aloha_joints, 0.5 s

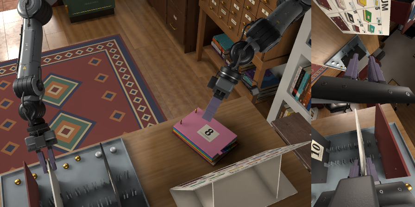R joints 45 46 -72 51 -14 8 65, 675 -418 130, 71 26 -65, 34 -94 0, 19. L joints 55 39 -57 92 -51 -22 3, 634 106 331, 52 -48 -71, 71 -21 67, 27. Torso joints 641. Base. Camera 1271 -58 1081, -68 1 -73, 3 100 -2
[0.955, 0.674, -0.999, 1.605, -0.885, -0.384, 0.051, 0.28, 0.791, 0.803, -1.255, 0.897, -0.240, 0.147, 1.137, 0.20, 0.641, 0.000, 0.000, 0.000]

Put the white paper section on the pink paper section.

[0.955, 0.673, -0.999, 1.604, -0.886, -0.384, 0.051, 0.42, 0.793, 0.813, -1.252, 0.915, -0.246, 0.139, 1.139, 0.00, 0.641, 0.000, 0.000, 0.000]
